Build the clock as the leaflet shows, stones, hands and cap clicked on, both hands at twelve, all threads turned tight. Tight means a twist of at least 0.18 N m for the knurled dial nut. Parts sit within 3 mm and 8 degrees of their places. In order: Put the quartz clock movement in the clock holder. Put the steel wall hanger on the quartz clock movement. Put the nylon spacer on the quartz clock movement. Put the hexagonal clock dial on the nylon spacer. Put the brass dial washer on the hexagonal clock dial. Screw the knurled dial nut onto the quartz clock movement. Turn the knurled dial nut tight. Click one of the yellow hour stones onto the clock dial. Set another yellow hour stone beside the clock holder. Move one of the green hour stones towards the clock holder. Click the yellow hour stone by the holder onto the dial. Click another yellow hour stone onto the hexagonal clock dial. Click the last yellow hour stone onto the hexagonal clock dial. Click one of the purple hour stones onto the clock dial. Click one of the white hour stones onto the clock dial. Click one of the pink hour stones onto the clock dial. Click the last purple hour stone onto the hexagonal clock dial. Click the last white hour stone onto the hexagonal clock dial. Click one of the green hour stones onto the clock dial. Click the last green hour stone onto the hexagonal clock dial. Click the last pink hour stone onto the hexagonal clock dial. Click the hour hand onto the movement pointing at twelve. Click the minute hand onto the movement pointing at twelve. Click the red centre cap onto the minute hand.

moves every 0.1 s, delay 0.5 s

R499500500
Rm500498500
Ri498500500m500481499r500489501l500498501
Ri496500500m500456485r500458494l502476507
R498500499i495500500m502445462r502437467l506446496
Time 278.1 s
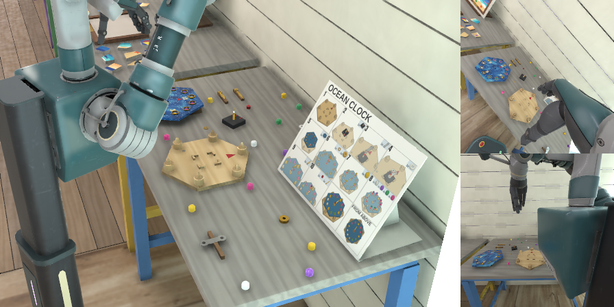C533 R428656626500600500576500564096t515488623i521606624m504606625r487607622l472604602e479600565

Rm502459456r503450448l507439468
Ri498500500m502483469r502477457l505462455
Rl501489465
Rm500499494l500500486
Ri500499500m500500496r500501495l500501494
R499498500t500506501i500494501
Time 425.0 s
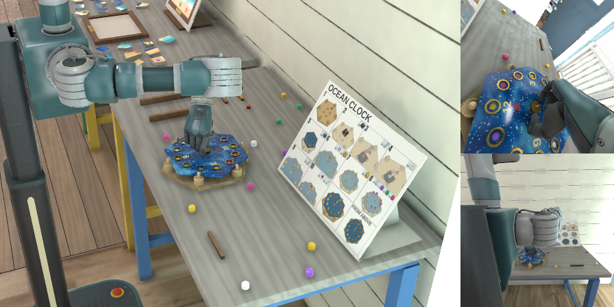C533 R477751636500600500491500400017t517524607i517570608m506543574r490540566l479539559e491668592

Ri500495500
R499500500500500500500i501495500
Rt500497500i500497500
Rt500504498i501494497m500500499r500500499l500500499
R499500501t501513494i502488493m500500497r500500497l500500497
R499500501500503500500t502519491i504483489
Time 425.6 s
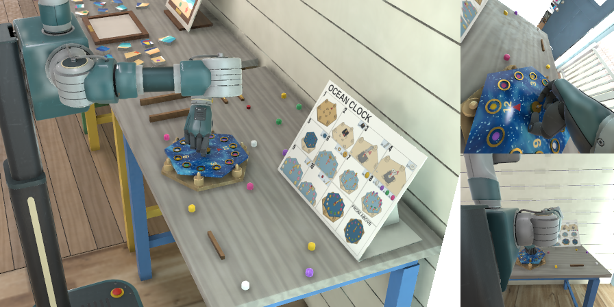C533 R478752636500600500491500400011t517528607i517566608m506543574r490540566l479539559e491669592

R499501502500520500500m500500497r500500497e501504496
R499501502500539500500t502520491i504480489m500500497r500500497l501501498
R499501502500550500500m500500497l501501498
R499501502500553500500m500500497r500500497l501501498e500508477
R499502502500554500500t504519490m500500497r500500497l500500498
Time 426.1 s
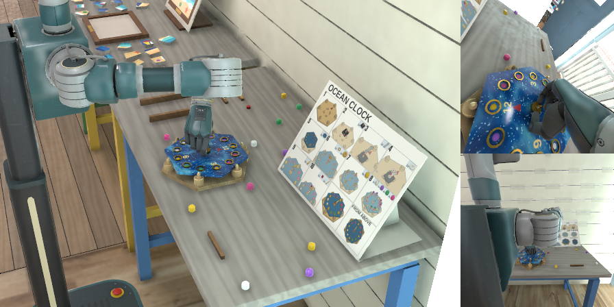C533 R478751636500600500491500400010t517529606i518563608m506543572r490540564l479539557e491669592

R500502502500554500500
R501502501501554500500i503480488m500500497r500501498l500500498e496505463
R501502501501550500500
R501502501500534500500
R500502502500515500500t506520490m500501498r500501499l500501499
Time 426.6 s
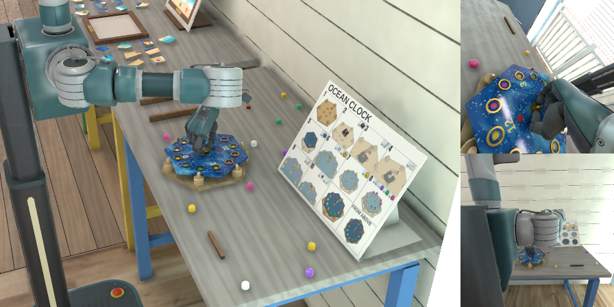C533 R478751637500600500429500430009t515529607i519563608m506543567r490540560l479540554e491672583

R500502502
hold
Rt508520489m500501500r499501499l500501499
hold
hold
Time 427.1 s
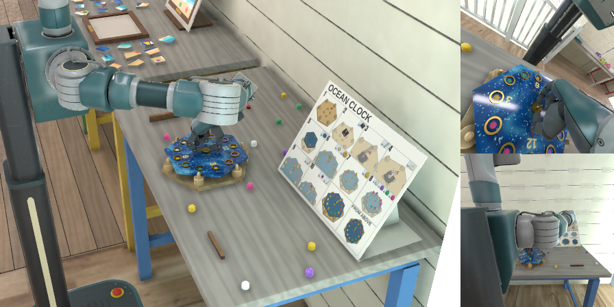C533 R478751637499600500400499496009t513529607i519564608m506544564r490541558l479540552e490674569

R500502502500513499500
R500502502500525499500
R501502501501531500500e493500475
R501502501501530500500
R501502502500520500500
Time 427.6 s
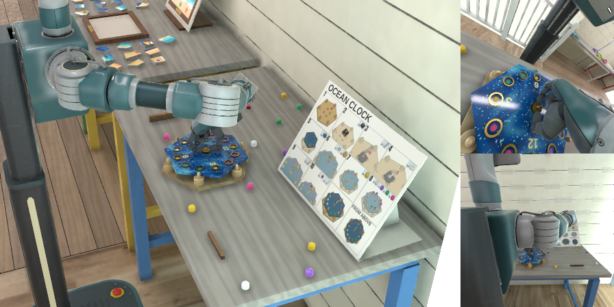C533 R478751637500600500400500496010t514529607i519564608m506545563r490542556l478542551e490674569

R501502502500510500500
Rt510520489i503480488r500501499
hold
hold
hold
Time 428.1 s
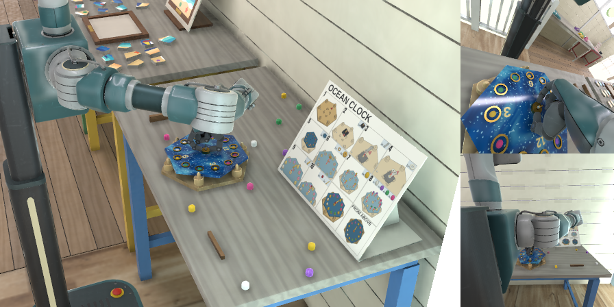C533 R478751637500600500406500534010t513529607i519564608m506545563r490542556l478542551e487673559

hold
R501502502500501499500t506511495i501489495
R501501502500497499500t500500501i500499500
R500501502500480500500t500499500i500501500
R499501502500461500500t500498500i500502500e510500534
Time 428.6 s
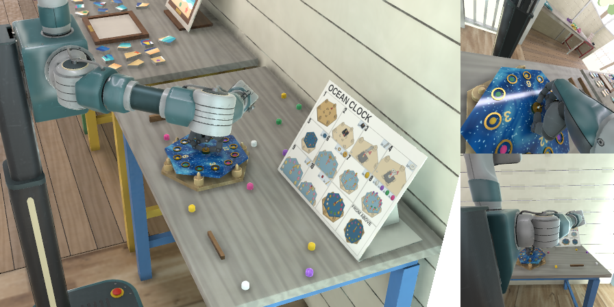C533 R478751637500600500407500536010t513529607i518564608m506545563r490543556l478542551e487673559

R497501502499448500500t499497500i500502500
R496499500499444500500t499496500i500503500
R495498499499443500500i499504500e506497543
R496499498499443500500i500503500e504493540
R497499499499443499500t502499500i499502500m500499505r500498504l500498503
R498500499499443499500t504499500m500498507r500499503l500499503e501492530
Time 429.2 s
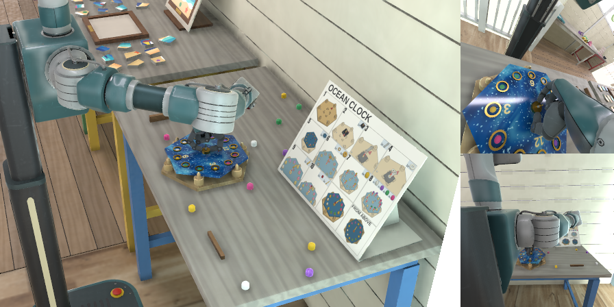C533 R478752637500600500400500502013t513528607i518566608m506545563r490543556l478542551e490674570

R499498499499443500500i500500499m500498507r500498507l501498506
R499499499499446500500t503500500i500499499m500500506r500499504l501499503
R498500500499465500500m500500504l501498504
Rm500500503r500500502
R499499501500498499500r500500502l500499502
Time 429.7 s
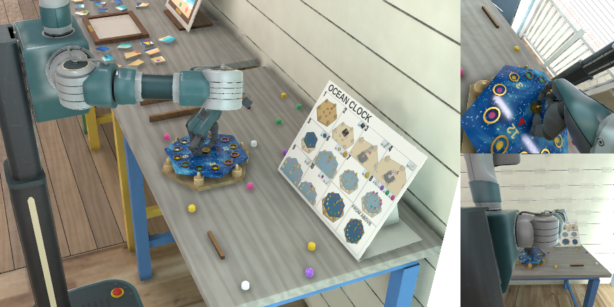C533 R477752637500600500442500418018t513524607i517570608m506544566r490542558l478541552e491671587

Rr500500502l500500502
Rr500500502
R499500500t501505500i501495500r500500502
R499501500500501500500e500497501
Ri500495500e500497501
